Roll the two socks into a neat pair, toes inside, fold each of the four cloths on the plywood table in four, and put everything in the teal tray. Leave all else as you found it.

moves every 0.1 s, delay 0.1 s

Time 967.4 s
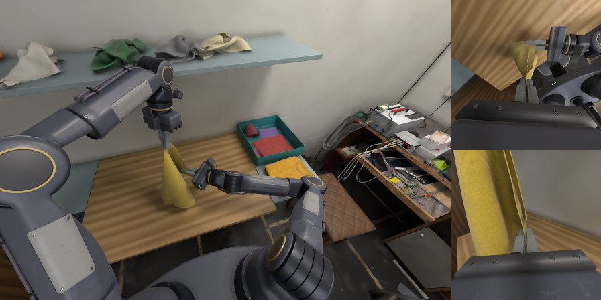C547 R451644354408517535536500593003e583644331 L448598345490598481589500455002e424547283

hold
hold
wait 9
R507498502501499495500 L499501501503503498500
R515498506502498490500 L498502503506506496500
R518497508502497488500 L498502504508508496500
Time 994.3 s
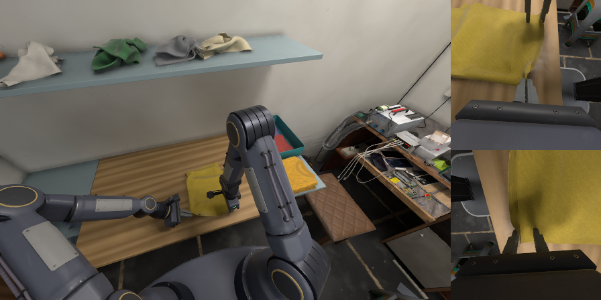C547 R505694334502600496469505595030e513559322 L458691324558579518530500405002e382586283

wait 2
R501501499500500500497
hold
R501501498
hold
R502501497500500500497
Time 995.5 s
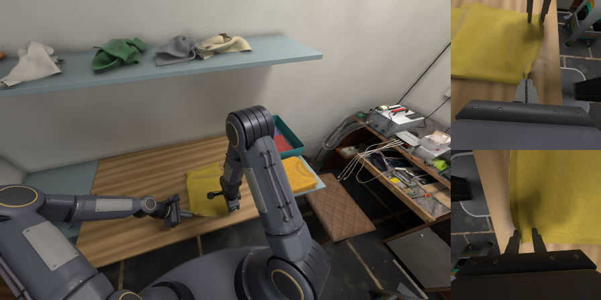C547 R505694334502600497469504595023e513559322 L458691324558579518530500405002e382586283

R502501497499500500500
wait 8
R501502497
hold
hold
R502501498
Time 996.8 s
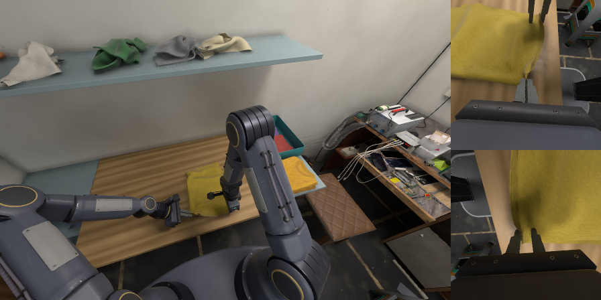C547 R505694333502600496470504595021e513559322 L458691324558579518530500405002e382586284

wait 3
R501502497
hold
R502501496
hold
R502502496499500500497
R502502496499500500509
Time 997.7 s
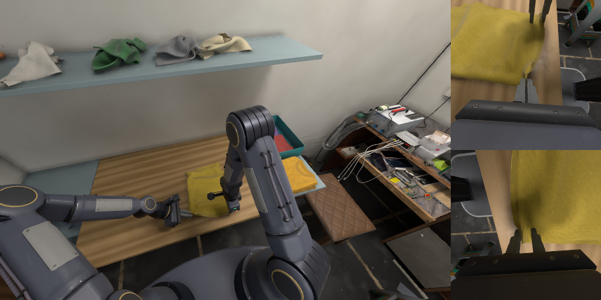C547 R505694333502600497470504595022e513559322 L458691324558579518530500405002e382586283

R502501496499500500508
R502501496
R502502496
hold
R502502496
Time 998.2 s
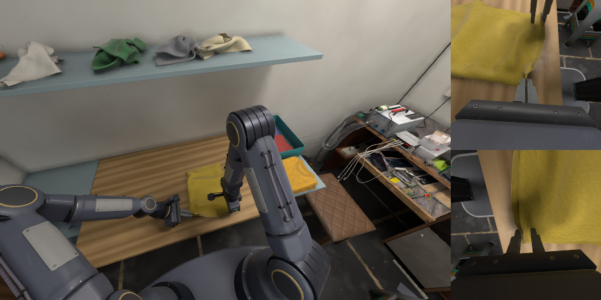C547 R505694332501600497470504595020e513559322 L458691324558579518530500405002e382586283

R502501496
R502501496499500499497
R501502496
hold
hold
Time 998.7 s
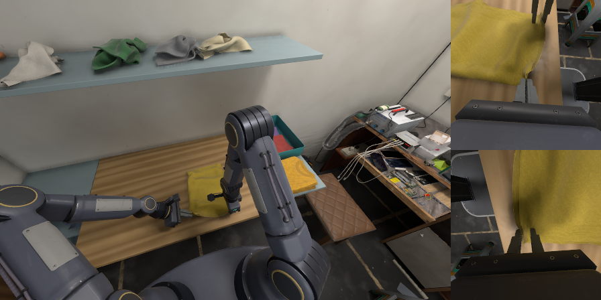C547 R505694331502600497470504595018e512559322 L458691324558579518530500405002e382586283

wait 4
R502501497499500500497
R502501496
R502502496499500500496
hold
R501501497499500500492
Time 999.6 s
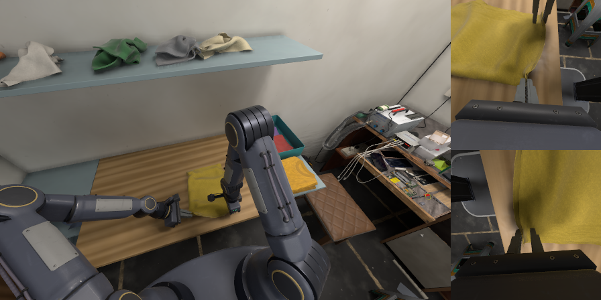C547 R506694331502600496470504595016e512559322 L458691324558579518530500405002e382586283

hold
hold
hold
R501501499500500500497
R501501500
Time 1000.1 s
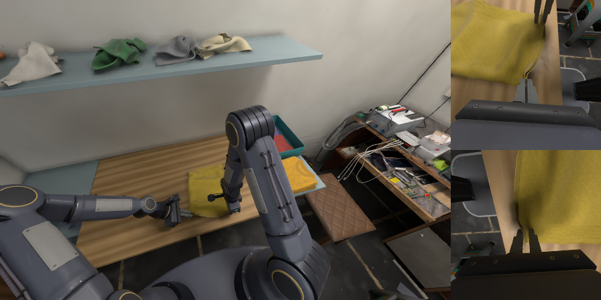C547 R506694331502600496470504595010e513558322 L458691324558579518530500405002e382586284

R501502501500500500497
hold
R501502502
hold
R500501502
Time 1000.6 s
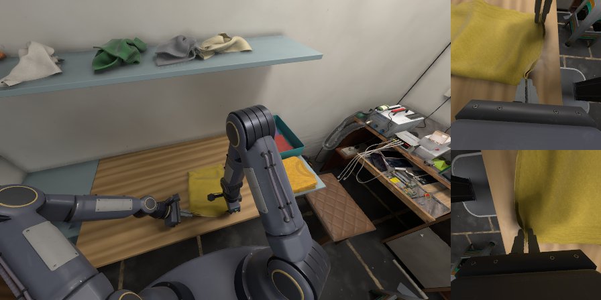C547 R506694331502600496470505595008e513558322 L458691324558579518530500405002e382586284

hold
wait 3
R501501501
hold
hold
hold
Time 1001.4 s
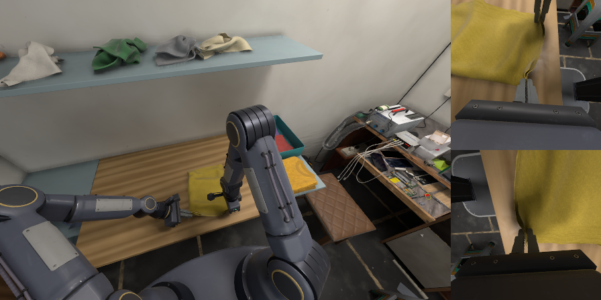C547 R505694331502600496470505595007e513558322 L458691324558579518530500405002e382586284

hold
hold
hold
hold
hold
hold
hold
hold
hold
hold
hold
hold
hold
R501501500
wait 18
R501502500
hold
R501501500
hold
hold
hold
hold
hold
hold
hold
hold
hold
hold
hold
hold
hold
hold
R501500500500500500505
R501498500500500500503
R501498500
R501499500500500500507
R501499501
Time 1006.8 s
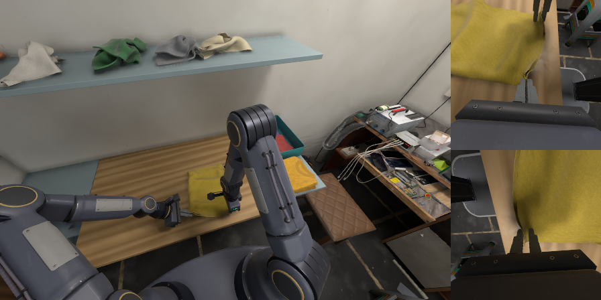C547 R505693332502600496470505595011e513558321 L458691324558579518530500405002e382586283

R500499501500500500508
R500499502
R499499502501500500512
R499499503
R500500502500500500504
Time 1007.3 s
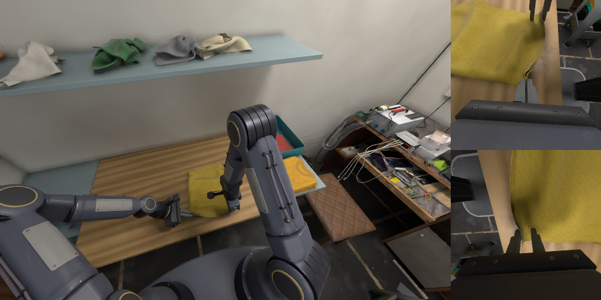C547 R505693333502600496470504595021e513558321 L458691324558579518530500405002e382586283

R500500502
R500500501
R500500500
R501501500
R501503500
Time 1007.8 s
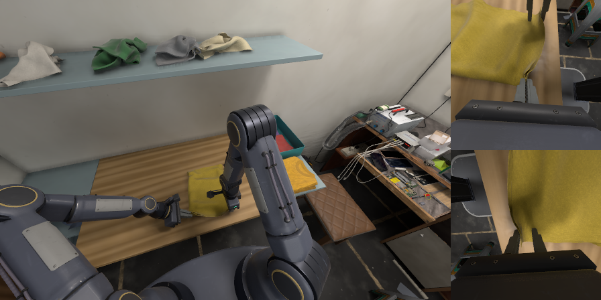C547 R505693334502600496470505595025e513558322 L458691324558579518530500405002e382586283

R500503499
R500502499
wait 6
R501501499
hold
hold
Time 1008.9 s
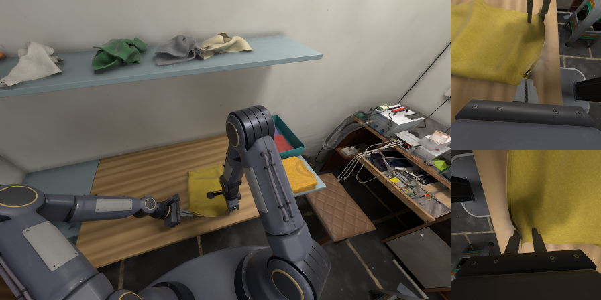C547 R505694334502600496470504595025e513559322 L458691324558579518530500405002e382586284

hold
R500500500500500500497
hold
R500500501500500500494
R500501501
R500501501500500500497
R500500501
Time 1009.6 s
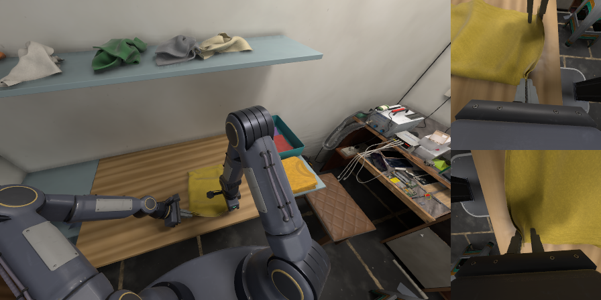C547 R504694335502600496470504595016e512559322 L458691324558579518530500405002e382586284

R500500501500500500497
hold
R501501501
hold
R500500500
hold
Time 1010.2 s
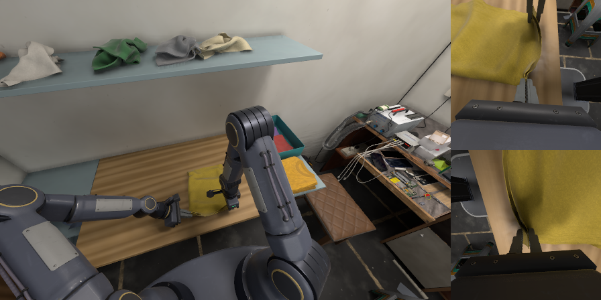C547 R504694335502600496470504595013e513559323 L458691324558579518530500405002e382586284

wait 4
R501499500500499500497
hold
R500498500
R500498500500501501504
R500498500500501501508
R501498500500500500497
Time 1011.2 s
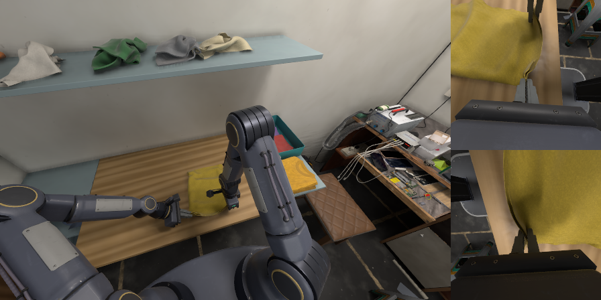C547 R504694335502600496470504595007e513559322 L458691324558579518530500405002e382586283

R501498501
R500498501
R500498501
R500498500500500500503
hold
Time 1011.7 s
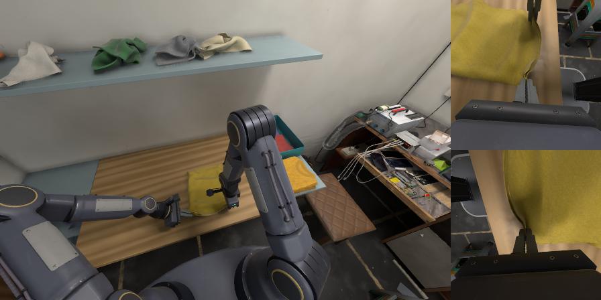C547 R504693336502600496470505595003e513558322 L458691324558579518530500405002e382586283

hold
hold
hold
R500499500
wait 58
R501499500
R501498500501500501500
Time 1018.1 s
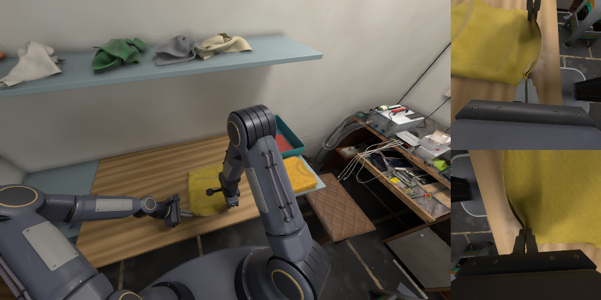C547 R504693336502600496470505595004e513558322 L458691324558579518530500405002e382586283

R501498500502500501500
R500498500502500501500
R500498500
R500497500501500501500
R501497500502500501500
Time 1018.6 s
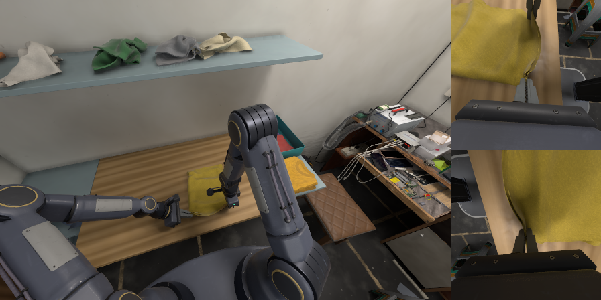C547 R504692337501600498470502595004e514557321 L458691324558579518530500405002e382586283

R500498500
R500499500
hold
hold
R500491505501500502500 L498491504501500500500
R499482511502500503500 L496483509503500500500
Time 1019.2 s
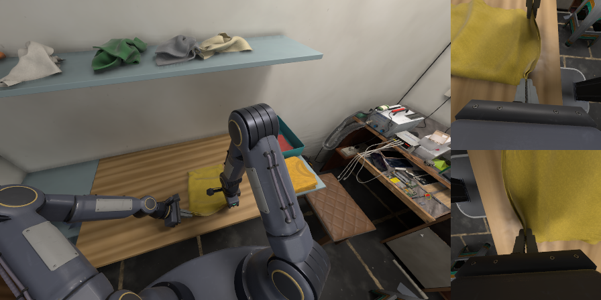C547 R504691337500600500470500595004e514557321 L458691324558579518530500405002e382586283

R498477515503500503500 L496478512504500501500
R497478515503500503500 L496478512504500501500
R497477516503500503500 L496477514504500501500
R497476517504500503500 L496476516504500501500
R496474518504500503500 L496474518504500501500
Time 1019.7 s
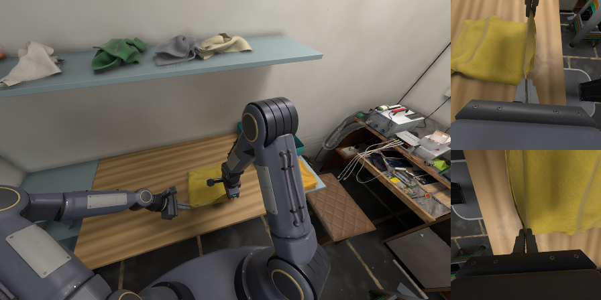C547 R502679346494600505470494595004e523548315 L455680331557578524530507405002e382578278

R495473518504500503500 L496473519504500500500
R495473518503499503500 L496473519504500500500
R495472519504499503500 L496472519504500500500
R496473518504500503500 L496472518504500501500
R496471517504500503500 L496472518504500501500
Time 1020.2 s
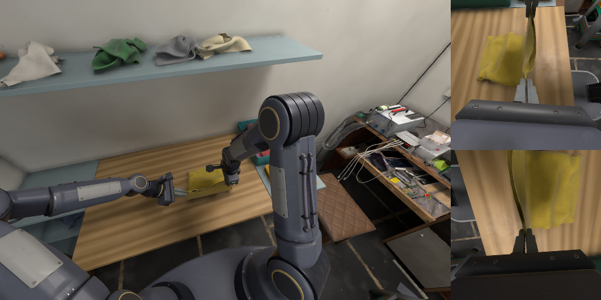C547 R499667355489599511470486594004e529544311 L453667340557577529530513405002e383573275

R496471517503500503500 L497471518505500501500
R497470518503500502500 L498470518504500500500
R497471518503500502500 L497470518504500500500
R497470519503500502500 L497470519504500500500
R497470517503500502500 L498470517504500501500
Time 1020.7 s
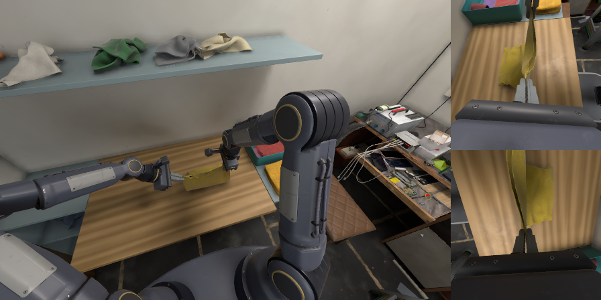C547 R497651364484597516470479593004e535540306 L451652350556576534529520407002e385567272

R498469515504499502500e511496495 L498469515504500501500
R499470510504499502500 L499470510504500500500
R499471507503500502500 L500471507503500500500
R500472503501500502500 L501472503
R502473500 L502472501
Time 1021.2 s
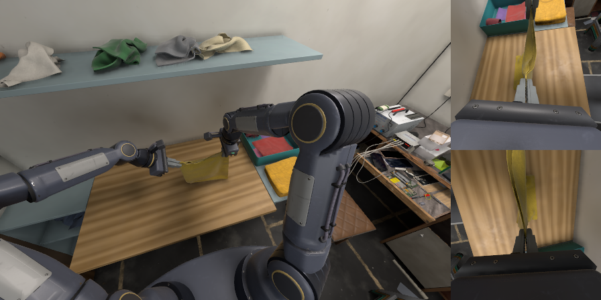C547 R495636372481596522471473592004e540537301 L449636357555574539529527408002e387562269

R503472500499500501500 L503472500
R504473499498500500500 L504473499499500499500
R505473500 L505473499
R506473499499500500500 L506474499499500500500
R506474499499500500500 L507473500499501500500
